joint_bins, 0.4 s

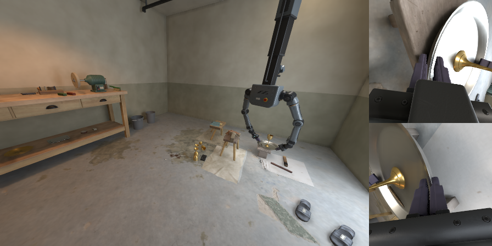R joints 20 29 -106 37 14 30 -62, 265 -232 164, 20 64 -74, -4 -75 -66, 7. L joints 12 14 -84 40 5 15 93, 282 43 165, 33 -63 -70, -5 -75 66, 16. Torso joints 122. Base. Camera -1783 -831 1156, 50 79 -36, 85 -53 3

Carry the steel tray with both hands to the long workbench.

128 128 128 128 128 128 128 0 128 128 128 128 128 128 128 0 128 128 128 128
